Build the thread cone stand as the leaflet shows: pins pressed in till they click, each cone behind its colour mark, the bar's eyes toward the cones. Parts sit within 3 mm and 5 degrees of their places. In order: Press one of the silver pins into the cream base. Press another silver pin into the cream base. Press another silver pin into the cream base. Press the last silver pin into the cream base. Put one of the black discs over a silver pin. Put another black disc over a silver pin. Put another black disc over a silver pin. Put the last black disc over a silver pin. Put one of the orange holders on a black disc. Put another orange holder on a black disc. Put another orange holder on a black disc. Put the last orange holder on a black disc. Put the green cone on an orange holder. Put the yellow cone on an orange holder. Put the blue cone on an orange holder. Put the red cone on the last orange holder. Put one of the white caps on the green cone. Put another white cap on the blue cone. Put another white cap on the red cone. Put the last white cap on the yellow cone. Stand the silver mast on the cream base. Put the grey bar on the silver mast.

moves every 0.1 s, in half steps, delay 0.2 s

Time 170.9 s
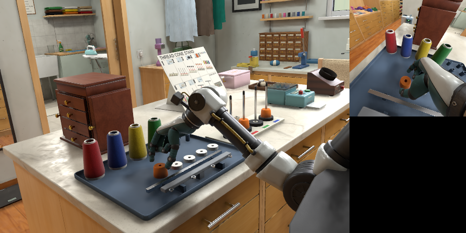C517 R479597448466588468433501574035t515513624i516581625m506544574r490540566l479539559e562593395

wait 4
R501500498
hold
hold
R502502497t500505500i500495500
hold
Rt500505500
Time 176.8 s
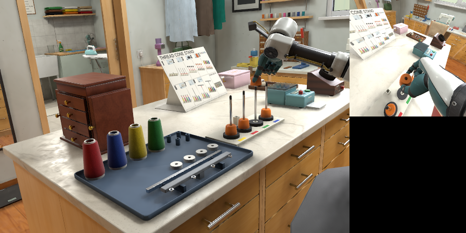C517 R568559537458588522546499589020t515523624i516571625m506545562r490542556l478542551e630548448

R498510496
R499514497
R498522499
R498540499
R499560497
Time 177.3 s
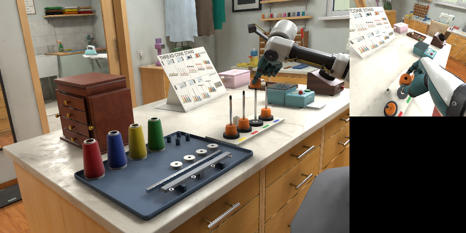C517 R568561536458588522546499589020t516523625i516571625m506545562r490543556l478542551e631548448

R499580497
R498592499500502500500
R498600499
R497600498
R499582497
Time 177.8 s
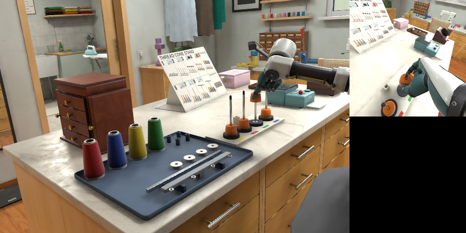C517 R568575536458588522546500589020t516523625i516571625m506545562r490543556l478542551e631556445

R499560497500500500500
R499530497
hold
hold
Rt500515496
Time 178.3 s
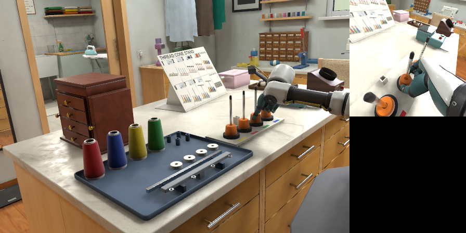C517 R568596536459588522546500589020t516523625i516571625m506545562r490543556l478542551e627566440

R498502499
hold
hold
Rt501511498i501489498
Rt500504499i500496499
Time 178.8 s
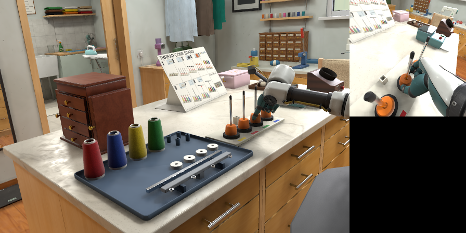C517 R568596536459588522546500589020t515523624i515571625m506545562r490543556l478542551e627567440

Rt500499500i500501500
R498496499t500497500i500503500
R498478499t500495500i500505500
R498452499t500494500i500506500m500499505r500498503l500500503
R499424497i500503500m500498507r500499503l500499503
R499404497t500498500m500499509r500498507l501498506
R497394498m500500506r500500504l500498505
R493392496m500500505r500500504l500500503
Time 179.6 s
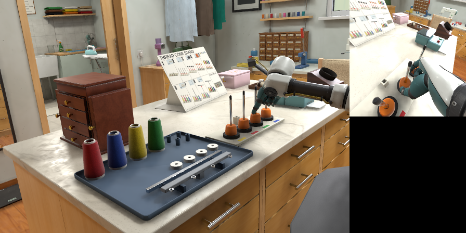C517 R568587536459588522546500589029t515516624i515577625m506544566r490542559l478541553e629561442

R482406492r500500502l500500502
R467422485r500500502
R442450475
R423474466r500499501l500500501
R406500459r500499501
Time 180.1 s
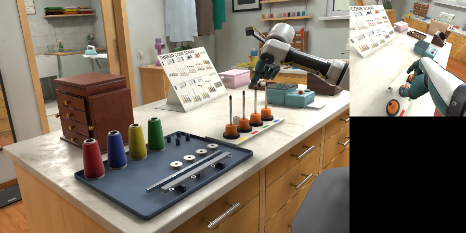C517 R565562535459588522546500589029t515516624i515577625m506543574r490541564l478540558e624554448

R401516456
R399524455
R404524455
R405524456
R411524457
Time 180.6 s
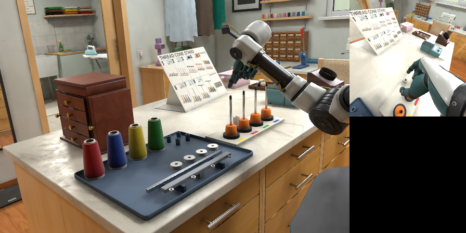C517 R542561525459588522546500589029t515516624i515577625m506543574r490540566l478540559e592569444

R425518465
R448514474
R473506487
hold
hold
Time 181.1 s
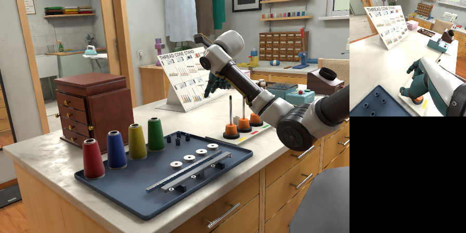C517 R522566516459589522546500589029t515516624i515577625m506543574r490540566l478540559e570574434

hold
hold
Rt500499500i500502500m500500501
Rt500493501i501509501m499501512
Rt500483501i504519501m498514534
R500500496t500476499i506521500m499544547
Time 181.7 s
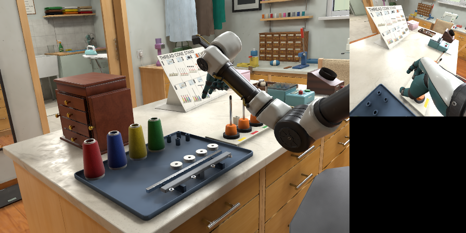C517 R521566516459588522546500589029t515516624i515577625m506543574r490540566l478540559e569574433

Rt500479498i506519498m501558538
Ri505511498m502542518
Rm501525502
Rm500511499
Rt500499500m500507499
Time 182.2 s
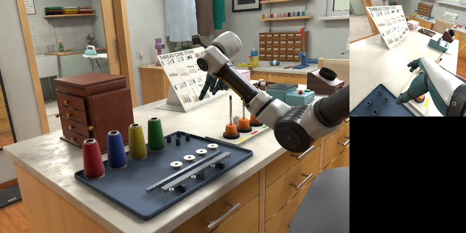C517 R521566516459588522546500589096t515489623i522604625m506596627r490540566l478540559e569574433

R490502494500498500500t500511501i500488500m500490499
R471504486499492497500m500489499
R448508474499488495500t500514501i500489500m500489500
R425512465499484495500i500490499m500488500
R412514460499480495500i500494500m500495500
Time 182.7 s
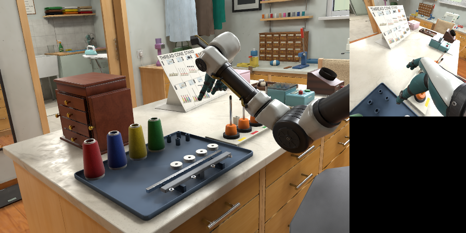C517 R518566515459589520544500590086t515495624i523594626m506597625r490540566l478540559e567574432

R407512457500478493500i500495500m500495500
R407512457498480492500t500501498i500498500m500496500
R407514457497480494500t500497499i500498500m500498500
R409514458499478495500t500504500i500496500m500495500r500500499l501500499
R412514460499480495500t500505500i500500501m500499500r500500501l501500500
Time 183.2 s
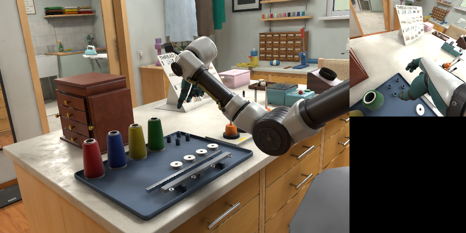C517 R499569506461591513530499595068t515504625i524585625m506588625r490540566l478540559e551571424

R424510464499482495500i500501500
R442508473500486496500t500504500i500499500m500498500r499500500
R464506481499492497500t500501500i500501500m500501500r499500500
Ri500501500
Ri500501500m500501500
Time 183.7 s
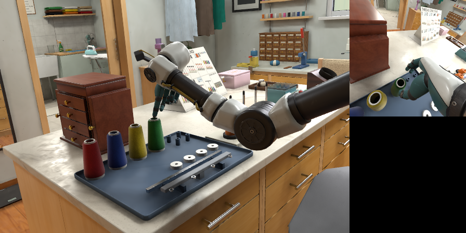C517 R476573496466594504512500599060t515509624i523584625m506584625r490540566l479540559e540564417

hold
hold
R499500497
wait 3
R502516497502500501500
R502534497
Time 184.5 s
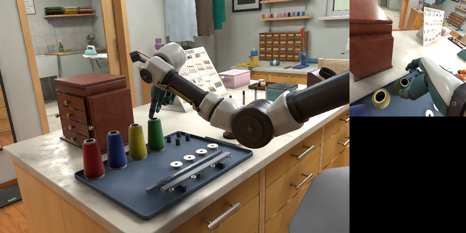C517 R474573495466594503511500599060t515509624i524584625m506584625r490540566l479539559e539563417

R500546496
R499542497
R499534497
R501524498
hold
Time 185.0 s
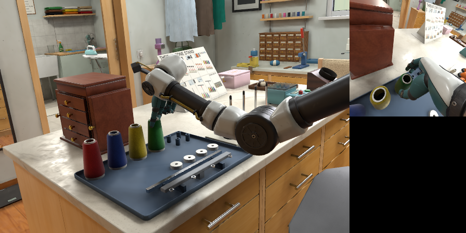C517 R474582495466594504511500599060t515509624i524584625m506584625r490540566l479539559e540567415

R502504497
hold
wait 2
Rt500505500i500495500m500495500
R499502497
Ri500495500m500495500
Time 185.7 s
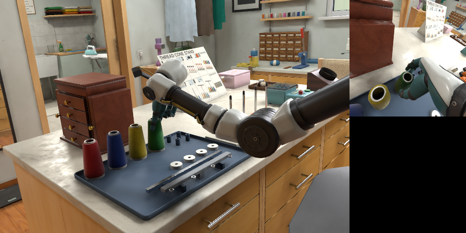C517 R474584495466594504511500599060t515509624i524584625m506584625r490540566l479539559e541568415

Rt500504500i500495500m500495500
Rt500504500i500495500m500495500
Rt500504500i500495500m500495500
Rt500504500i500495500m500495500
Rt500504500i500495500m500495500
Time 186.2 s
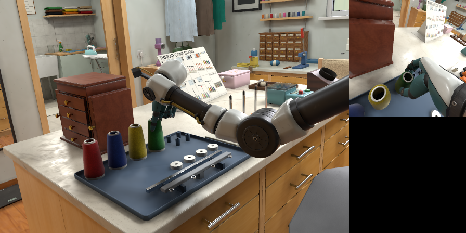C517 R474584495466594504511500599046t515516625i523576625m506576625r490540566l479539559e541568415

Rt500499500i500495500m501500500
Rt500504499i500499499m500499499
Rt500510498i500497499m500496498r500500498l500500499
Rt501515498i499496499m500494499r501500497l500500497
Rt501511498m500495499
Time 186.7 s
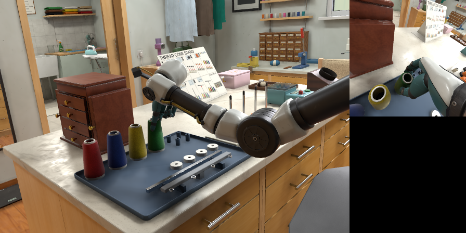C517 R474584495466594504511500599041t515516625i524572626m506573625r490540566l479539559e541568415

R502498497t501511498i499494499m500494499r500500497
R505486499r500500497l501501498
R511472502l501501498
R531460511t501512498m500494498r500500497l501501498
R554456522l500500498
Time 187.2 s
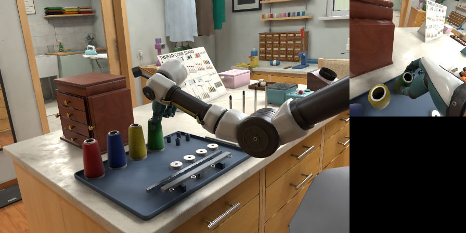C517 R474583495466594504511500599039t515519624i523572625m506573625r490540562l479540556e541568415

R579452532t501513498i499493499m500493498r500501497l500500498
R592450538t501514498l500500498
R598448542l500501498
R597448541r499501498
R597448541
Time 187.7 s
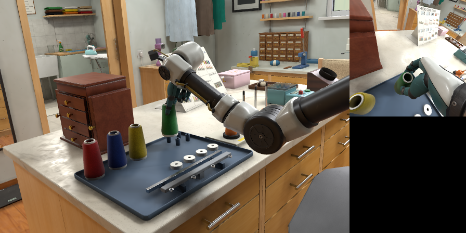C517 R489572502465594504511500599039t515519624i523572625m506573625r490541558l479541553e548569422

R597448541
R598448542r500502499
R597448541
R598448539
R598446539
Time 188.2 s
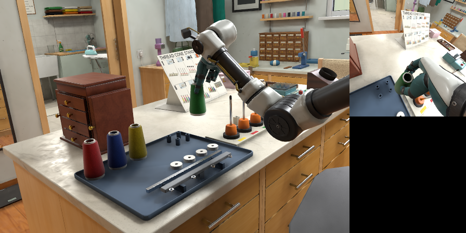C517 R514559513465594504511500599039t515519624i523572625m506573625r490542556l478541551e565567437

R598446542
R598446542
R597448541
R597450541
R598452542
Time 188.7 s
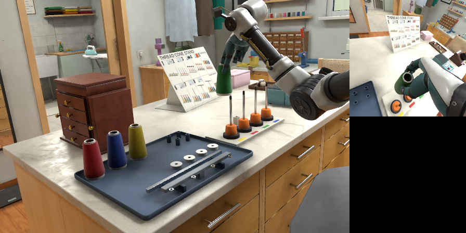C517 R539545524466594504511500599039t515519624i523572625m506573625r490543556l478542551e586558450

R594462537
R578486529
R559512523
R534534513
R518540506
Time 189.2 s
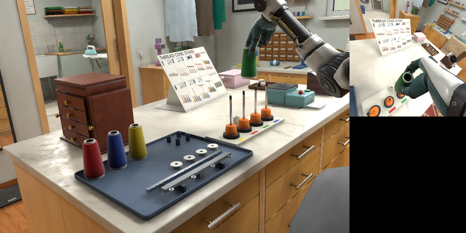C517 R563536535466594504511500599039t515519624i523572625m506573625r490543556l478542551e606546455

R504530500
R501512498
hold
hold
hold
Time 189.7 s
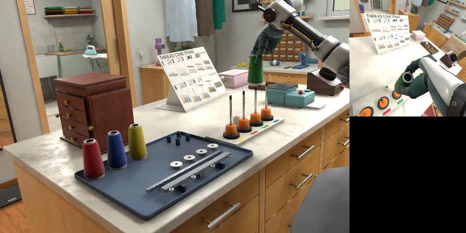C517 R568542537466594504511500599039t515519624i523572625m506573625r490543556l478542551e617545454

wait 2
R500504496
R501508494
R501510494
R500512496
R499516497
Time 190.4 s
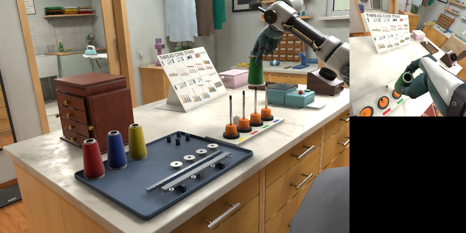C517 R568543537466594504511500599039t515519624i523572625m506573625r490543556l478542551e619545453

R499522497
R501538498
R499558497
R499580497
R499594497
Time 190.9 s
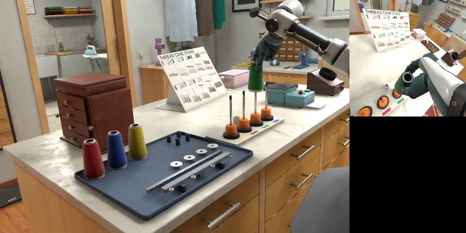C517 R568549537466594504511500599039t515519624i523572625m506573625r490543556l478542551e624545452

R501600498
R499598497
R499580497
R498558496
R498530499
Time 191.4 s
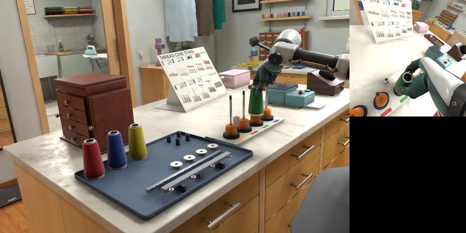C517 R568574537466594504511500599039t515519624i523572625m506573625r490543556l478542551e632547448

R498512499
hold
R499504497t500514497
hold
hold
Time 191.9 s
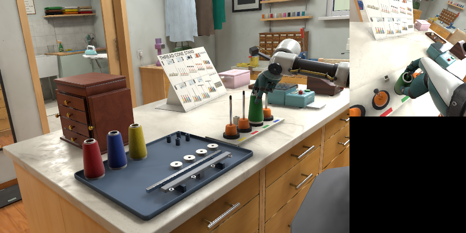C517 R568579537465594504511500599039t516519624i523572625m506573625r490543556l478541551e632551446

hold
Rt500507499i500497499m500497499
R499502497t500500501i500500501m500499500
Rt500498500i500502500m500502500
R498498499t500496500i500504500m500504500
R497476498t500490499i500512499m500511500r500499502l500499502
R493452496500498500500m500511500r500497503l500499504
R485436489500496500500t500495500i500507500m500507500r500499505l500499503
R476436486500494500500r500499503l501499505
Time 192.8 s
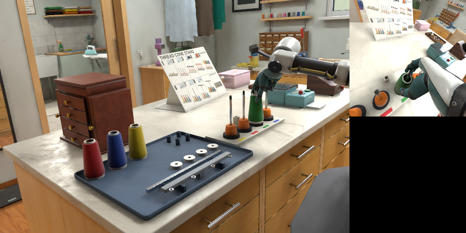C517 R568576537466594504511500599054t516512624i524580625m506580625r490542557l478541552e632550447

R470446485500494500500r500501505
R463464480500492500500r500499505l501499504
R444476469500488500500l500500502
R420482458500482500500r500500502
R402488449500478500500r500500501l500500501
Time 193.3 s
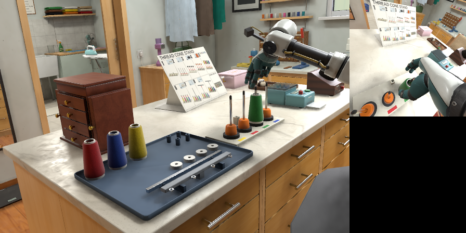C517 R562563534465594502507500600061t515509624i524585626m506585625r490541563l479539558e626550449

R394496447501476498500
R392500446501476498500
R395502445500476500500
R397502446500476500500
R397502446500478500500
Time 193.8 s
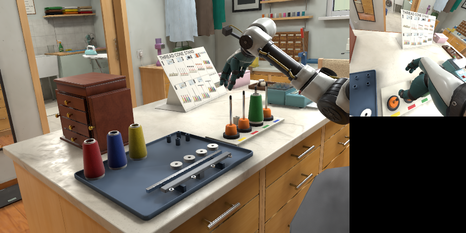C517 R536561520466594496486500599061t515509624i524584626m506585625r490540566l479539560e602563448

R395500445500478500500
R398500445500476500500
R396500444500476500500
R398500445500476500500
R397500446500476500500
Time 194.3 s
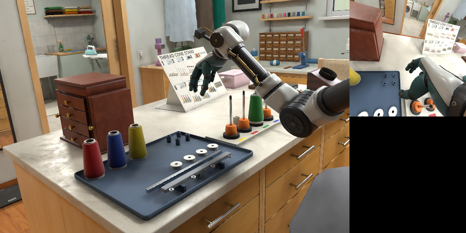C517 R509561507468594488465500594061t515509624i524584626m506585625r490540566l479539560e575567441

R397500446502478501500
R396500444502478501500
R398500445500476500500
R398504445500476500500
R401512447502478501500
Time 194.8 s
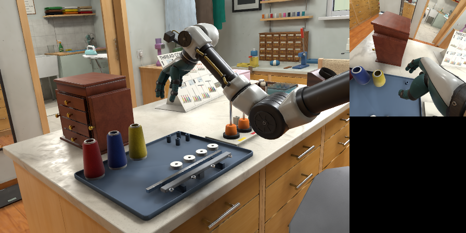C517 R482561493471594482447500585061t515509624i524584626m506585625r490540566l479539560e553564431

R418530454502482501500
R437546465500486500500
R464554479500492500500
R482550487
R497532494
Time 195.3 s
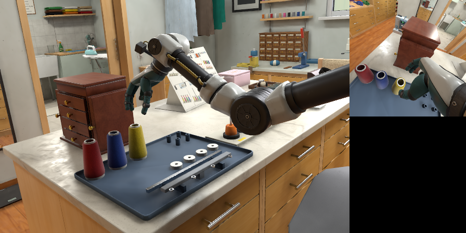C517 R461568482475594477433501574061t515509624i524584626m506585625r490540566l479539560e540557423

R500512496501500503500
hold
hold
hold
hold
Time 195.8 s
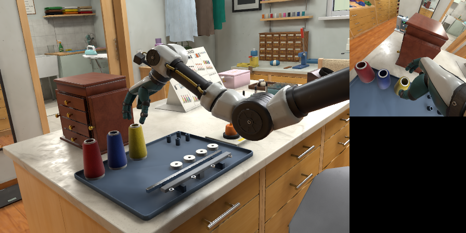C517 R460573481474594477433500574061t515509624i524584626m506585625r490540566l479539560e540560421

hold
R498518499
R498534499
R500546500501498498500
R501542498
R501536498
R500524496
hold
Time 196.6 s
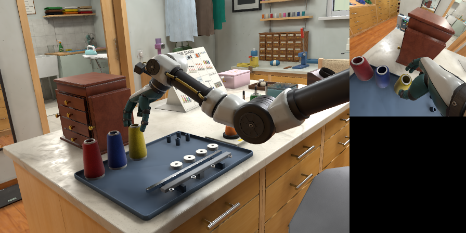C517 R459581482475594477432500573061t515509624i524584626m506585625r490540566l479539560e541562420

R500504496
hold
hold
Rt500505500i500495500m500495500
R501502498
Rt499505500i500495500m500495500
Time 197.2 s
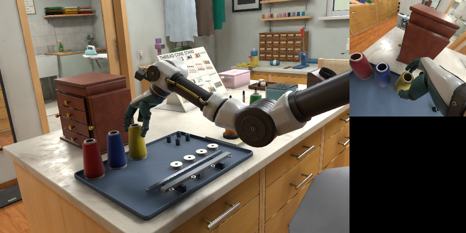C517 R459584482475594477432500573061t515509624i524584626m506585625r490540566l479539560e542564420

Rt499504500i500495500m500495500
Rt500504500i500495500m500495500
Rt500504500i500495500m500495500
Rt500504500i500494500m500495500
Rt500504500i500494500m500495500
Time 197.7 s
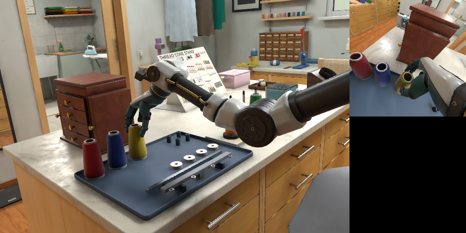C517 R459584482475594477432500573045t515516624i524576626m506576625r490540566l479539560e542564420

Rt500499500i500494500m500499500
Rt500505499i500498499m500498499l500500499
Rt501511499i499497499m500496499r500500498l500500497
Rt501517497i499495498m500494498r500500497l501500497
hold
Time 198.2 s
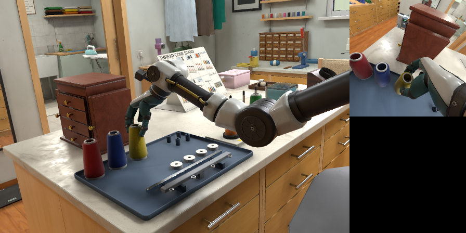C517 R459584482475594477432500573041t515516624i524571626m506573625r490540566l479539560e542564420

R502498497t501515497i499492498m500492498r500500497l501501498
R512490500r500500497l501500498
R526478506500498500500l500500498
R551464516500496500500i499492499r500500497l500500498
R572452524500494500500
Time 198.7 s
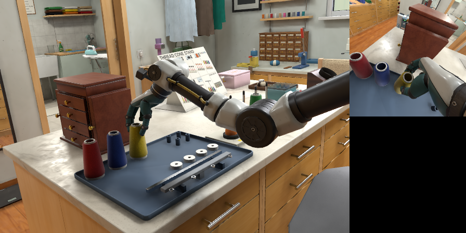C517 R461583482475594477432500573038t515519624i524572625m507573625r490540561l479540555e542564420

R586446527500492500500r500501497l500501498
R591444530500492500500
R593444531500492500500
R593444531500490500500r499501498l500501498
R594444530498490499500
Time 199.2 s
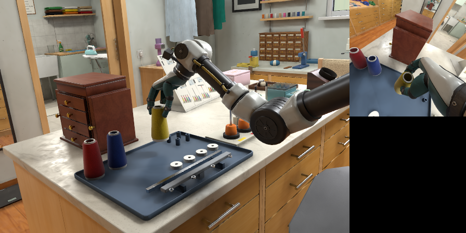C517 R481571489476594476428499569038t515519624i524571625m507573625r490541558l479541552e553566429

R596444531498492499500
R594442530500492500500r500502499
R594442530500492500500
R592444529499490502500
R593444531499490502500
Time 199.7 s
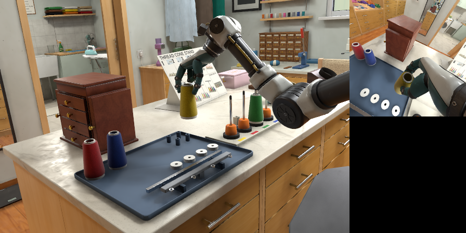C517 R505556497479594475423499564038t515519624i524571625m507573625r490543556l478541551e571562443

R593444531500492500500
R591446530500492500500
R588458528498492499500
R578474525500494500500
R555498516500496500500
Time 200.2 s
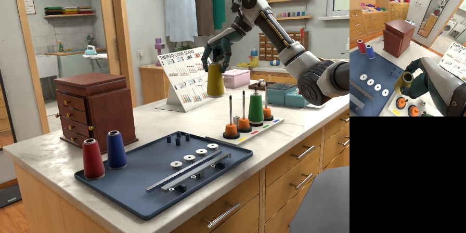C517 R528542506480594473418499557038t515519624i524571625m507573625r490543556l478541551e591551454

R533516508
R512518500
hold
hold
hold
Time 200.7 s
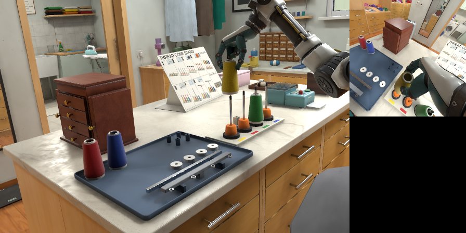C517 R539543509481594472417500555038t515519624i524571625m507573625r490543556l478541551e602546456

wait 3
R504502498
R506506497500498500500
R504510498
R502512497
R499514497
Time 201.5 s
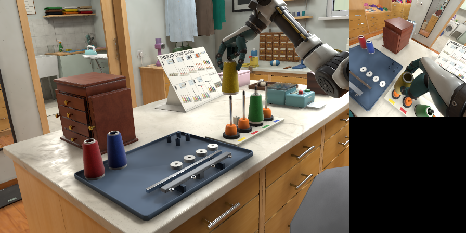C517 R539543509481594472417500555038t515519624i524571625m507573625r490543556l478541551e603546455

R501520498
R499540497
R500560496
R500580496
R501592498
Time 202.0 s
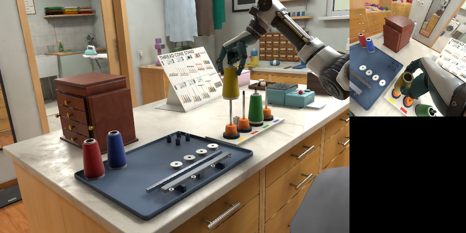C517 R540549509481594472416500555038t515519624i524571625m507573625r490543556l478541551e606548455

R499600497
R499598497
R499582497
R499558497
R499532497
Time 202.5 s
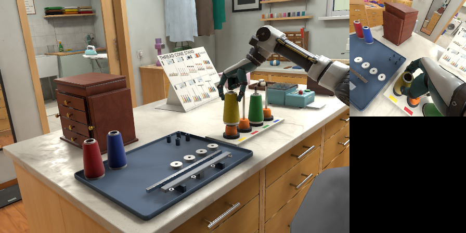C517 R540569509481594472416500555038t515519624i524571625m507573625r490543556l478541551e615556450

hold
R501502498
hold
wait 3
Rt501508499i500496499m500496499
R499500497t500499500i500499500m500499500
